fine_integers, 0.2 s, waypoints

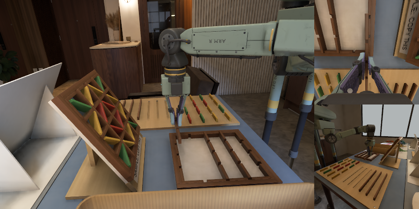R 689 -18 72, 0 -1 -100, 95 -31 0, 7. Base. Camera 915 489 354, -28 -88 -38, -94 33 -5
68924,-1764,7199,25382,18413,-35,710,0,0,0

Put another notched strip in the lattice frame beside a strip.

68723,6777,7199,25430,18402,-18,32,55,-17,1
